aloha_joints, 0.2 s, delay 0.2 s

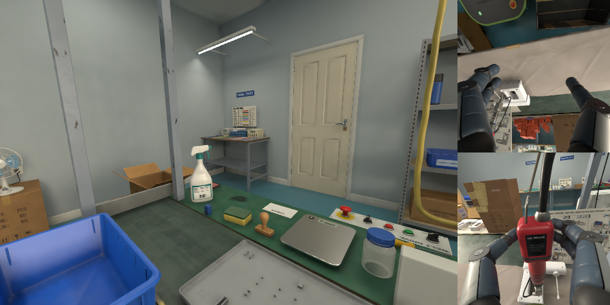R joints -55 -15 125 -20 -26 112, 449 98 1097, 99 11 -11, 11 -99 0, 46, tips 0 -29 144, 12 34 147, -12 33 146. L joints 4 -44 144 -34 -75 -103, 267 281 924, 25 -7 -97, 28 96 0, 107, tips 0 63 145, 12 -62 147, -12 -61 147. Torso joints 669. Base. Camera 1039 -882 1139, -71 -69 -18, -69 72 -3
[0.072, -0.764, 2.518, -0.588, -1.301, -1.799, 0.85, 0.000, 0.063, 0.145, 0.012, -0.062, 0.147, -0.012, -0.061, 0.147, -0.965, -0.265, 2.186, -0.347, -0.458, 1.962, 0.36, 0.000, -0.029, 0.144, 0.012, 0.034, 0.147, -0.012, 0.033, 0.146, 0.669, 0.000, 0.000, 0.000]

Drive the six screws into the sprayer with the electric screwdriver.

[0.075, -0.764, 2.518, -0.587, -1.299, -1.800, 0.85, 0.000, 0.063, 0.145, 0.012, -0.061, 0.146, -0.012, -0.062, 0.147, -0.990, -0.282, 2.148, -0.442, -0.421, 2.051, 0.25, 0.000, -0.005, 0.136, 0.012, 0.007, 0.139, -0.012, 0.008, 0.139, 0.669, 0.000, 0.000, 0.000]
